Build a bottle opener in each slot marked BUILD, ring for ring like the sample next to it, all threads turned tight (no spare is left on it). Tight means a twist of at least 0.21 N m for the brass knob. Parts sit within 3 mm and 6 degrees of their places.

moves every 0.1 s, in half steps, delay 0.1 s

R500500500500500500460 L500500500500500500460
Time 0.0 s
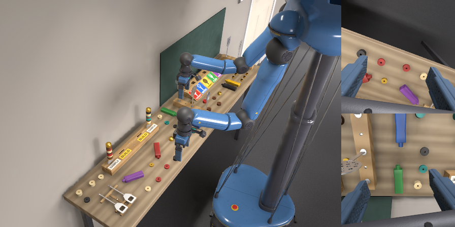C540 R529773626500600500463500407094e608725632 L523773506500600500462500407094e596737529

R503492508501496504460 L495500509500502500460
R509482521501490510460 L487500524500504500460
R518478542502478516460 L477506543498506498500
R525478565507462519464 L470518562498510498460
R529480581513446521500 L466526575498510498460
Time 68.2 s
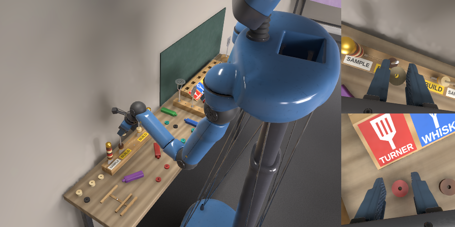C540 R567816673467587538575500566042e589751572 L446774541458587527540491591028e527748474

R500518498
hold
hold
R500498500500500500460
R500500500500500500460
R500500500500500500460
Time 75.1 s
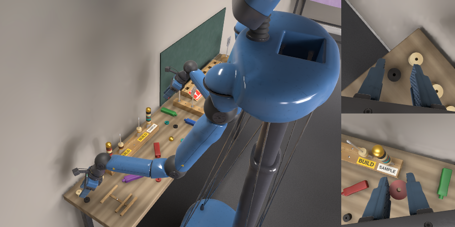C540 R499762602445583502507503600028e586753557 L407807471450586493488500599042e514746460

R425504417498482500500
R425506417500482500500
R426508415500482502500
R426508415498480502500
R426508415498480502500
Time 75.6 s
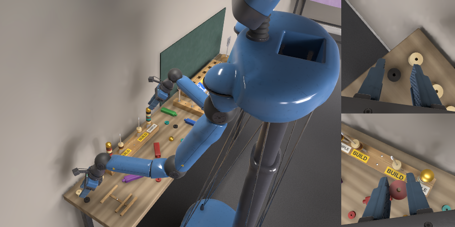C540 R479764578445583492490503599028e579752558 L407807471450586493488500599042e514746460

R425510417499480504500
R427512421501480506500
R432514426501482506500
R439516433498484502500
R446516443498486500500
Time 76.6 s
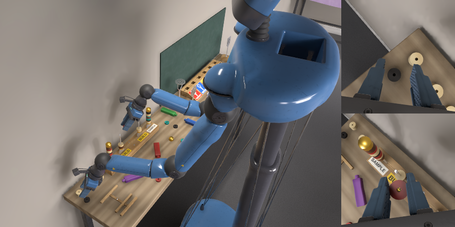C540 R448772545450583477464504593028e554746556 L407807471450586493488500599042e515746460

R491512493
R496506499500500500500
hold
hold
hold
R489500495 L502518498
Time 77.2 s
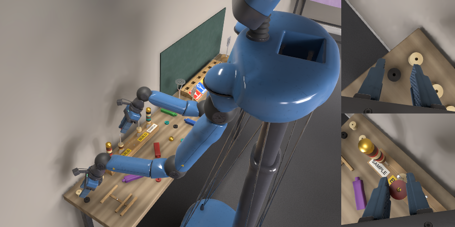C540 R446774544450584477464504593028e553745555 L407807471450586493488500599042e515746460

R479502491 L502538498
R479504491 L502546498
R481504492502500500500 L502546500
R489506495 L502542500
R496508499 L500532500
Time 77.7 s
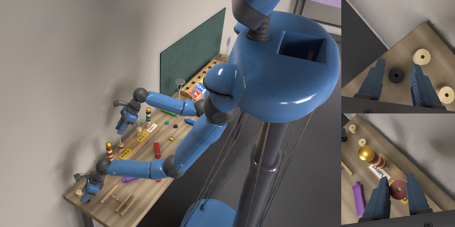C540 R442775542450584477464504593028e549743555 L407816470450586493488500599042e513745461

R500510500 L502518500
R502512502
R502516502
R502516502
R502516502
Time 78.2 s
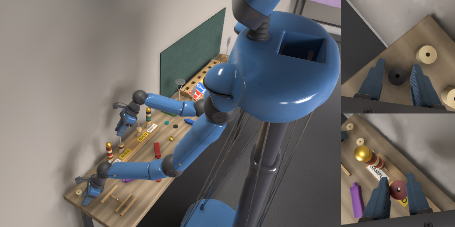C540 R441778542450584478464503593028e549743555 L408821470450586493488500599042e512744461

R500514502
R500508502
hold
R502500500
L500498500500500500460
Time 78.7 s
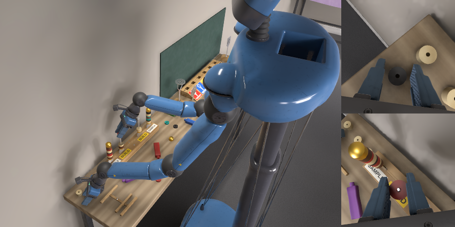C540 R442781542450584478464503593028e550744555 L408821470450586493488500599042e512744461

L500498500500500500460
L500500500500500500460
L500500500500500500460
R500500500
hold
hold
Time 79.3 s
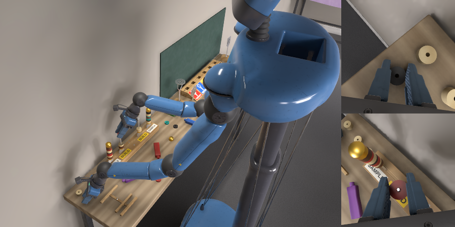C540 R441782542450584478464503593028e550744555 L407821470450586493488500599026e511744461

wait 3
R500506498504500497500
R497516496509500495500
R497532496507500495500
R500546498503500496500
R500544500
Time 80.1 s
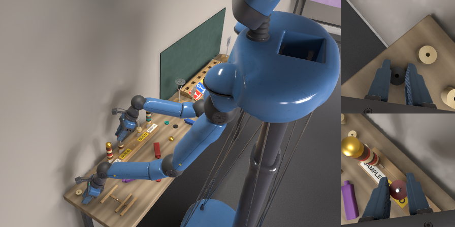C540 R441789542454587482464500593028e548743554 L407821470450586493488500599026e511744461

R500536502
R500528500
R502518500500500500514
R500508500
hold
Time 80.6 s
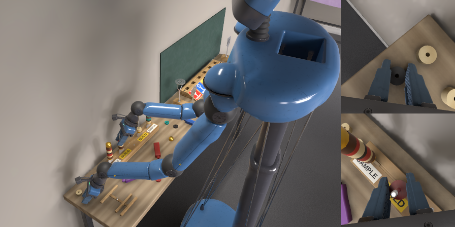C540 R441795542454587482464500593028e548743554 L408821470450586493488500599026e512744461

hold
hold
hold
R504498501 L500496500
R517488506 L502478502
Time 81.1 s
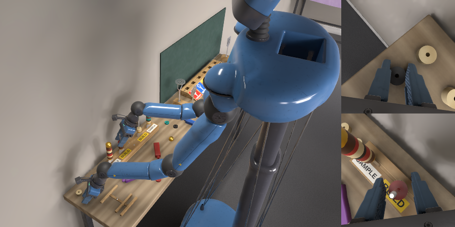C540 R441795542454587482464500593042e548743554 L407820470450586493488500599026e512744461

R532476514504496503500 L509456505502500502500
R552474527515478510500 L526436515503502508500
R567478538528458516500 L544424525504506516500
R572486539543440521500 L563424534504508516500
R567496538553428521500 L574430543506510511500
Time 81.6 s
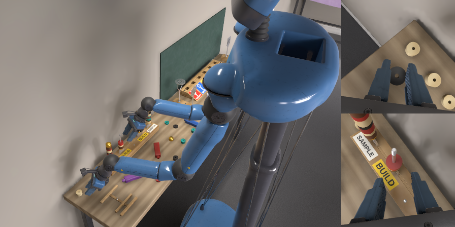C540 R454790548450585485445482581042e560748555 L414806474444583497491497600026e523749460

R561504536559424516500 L575436551505512507500
R555510535562422512500 L572440555505516505500
R549512534562420508500 L569440562504518501500
R547512534561422506500 L563440568504518499500
R547514536561422504500 L558438575504520499500
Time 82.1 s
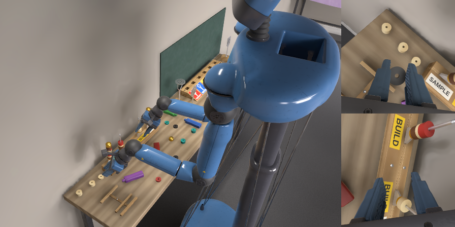C540 R470792558447584494416447503042e579752555 L435788489440579508504493600026e543752456

R547514538563420502500 L553438582506522499500
R545514538562420498500 L546442589506524497500
R544514541562422496500 L539446594504524497500
R542512541562422494500 L529458597501524496500
R540510541561422492500 L519470598499522494500
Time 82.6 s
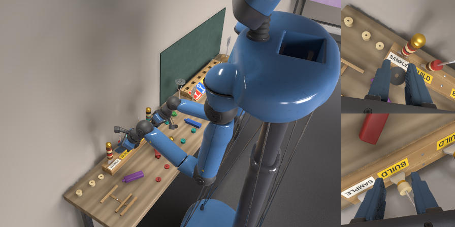C540 R483795569448585504447471420042e591753554 L448772512444579523525489596026e544752457

R538510543561422488500 L508484592497520492500
R536510544559422486500 L499496583497516490500
R534508544558420484500 L493504570497512490500
R534506544560420482500 L491510558495508491500
R534504542558422480500 L492516543495506493500
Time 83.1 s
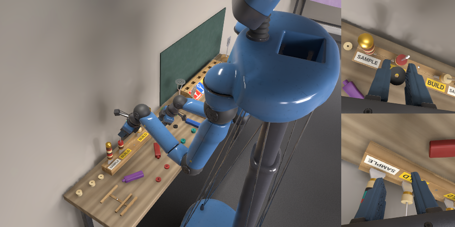C540 R493798581451586515519527405042e598752552 L448770535454584528538490592026e532750468

R534504540558422478500 L490516532497504494500
R532502540557420476500 L490516517497502496500
R530502540555420475500 L493514507
R532504540555422471500 L496508503
R534506540554422469500
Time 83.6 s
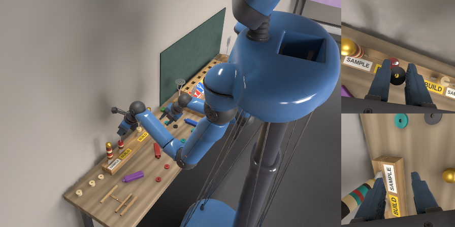C540 R502799593455586525580551469042e602751549 L446774541459587527540491591026e527748474

R534506540550424465500
R535508538546428464500
R535512536540434466500
R535516534534444469500
R532518532527456472500
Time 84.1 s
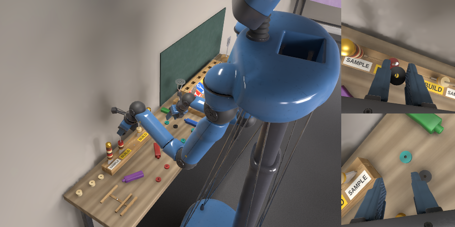C540 R511802603462586534587520546042e604751547 L446774541458587527540491591026e527748474

R528520527519468477500
R518520518512480486500
R509516509505490493500
R504510503501496496500
hold
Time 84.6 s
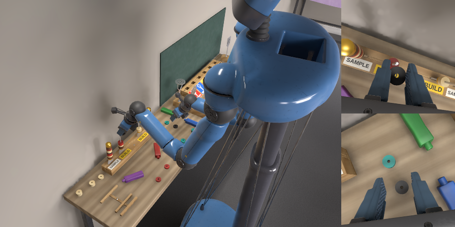C540 R517807608467587537575500566042e604751545 L446774541458587527540491591026e527748474

hold
hold
hold
R500516500 L490502503
R500536500 L481504507
R500546500 L481504509
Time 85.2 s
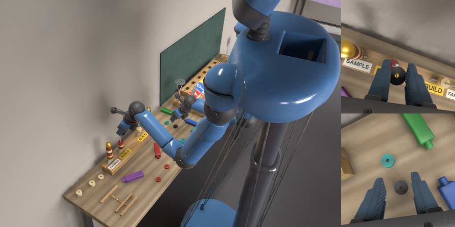C540 R517810608467587537575500566042e604751545 L444775542458587527540491591026e526747475

R500546500 L485504508
R500540500 L491506505
R502532500 L496506503502500502500
R502518498 L498510500
L500514498500500500500
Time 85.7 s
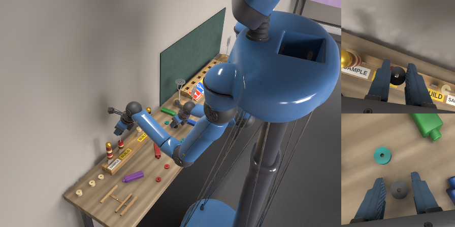C540 R517821609468587537575500566042e602751546 L441776543458586528540490591026e524746476

L500516498
L497516496
L500516498
L500516500
hold
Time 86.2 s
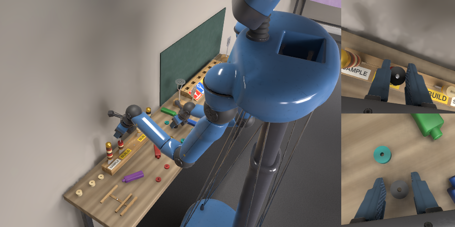C540 R517821608467587537575500566042e602751546 L441781543458587527540491591026e524747475

L502502498
hold
R500500500500500500460
R500500500500500500460
R500500500500500500460
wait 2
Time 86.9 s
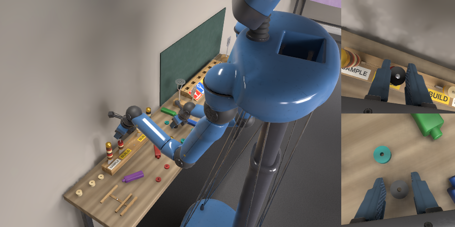C540 R517821608467587537575500566042e602751546 L441782543458587527540491591026e525747475

R500498500500500500468
hold
hold
R500500500
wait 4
L500504502496500503500
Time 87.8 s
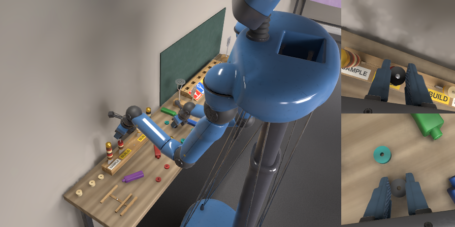C540 R517821608467587537575500566026e602751546 L441782543458587527540491591026e525747475

L500508502491500505500
L503518504489500506500
L503526504489500506500
L500530502
L500528500
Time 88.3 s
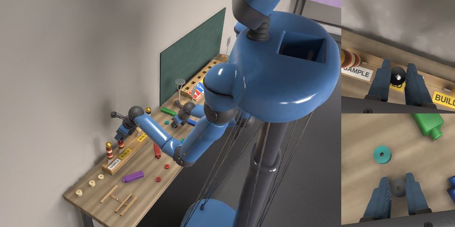C540 R517821608467587537575500566026e602751546 L441787544454587520540500591026e525747477

L500524498
L500518498500500500516
L500510500
hold
hold
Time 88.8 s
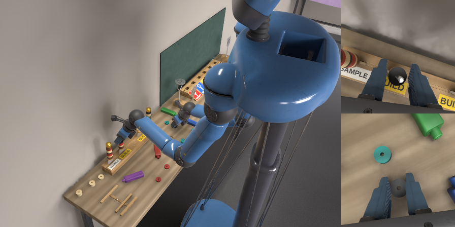C540 R517821608467587537575500566026e602751546 L441792543454587520540500592042e526747476

R500496500 L504496499
R498480498 L513486492
R493462493500498502500 L526474484500500502500
R480444483503494504500 L538462469505500505500
R464430472503490506500 L544456448509498507500
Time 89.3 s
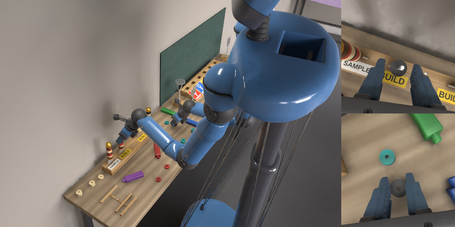C540 R515815607466586537575500567026e603751546 L445788541453586521540500591042e528748474

R451424462501486508500 L534468425509492509500
R440426455499484508500 L516486407507486509500
R433432452497482504500 L487506403505482507500
R431436451496482503500 L461522406503478504500
R431438451496482501500 L443530417500478502500
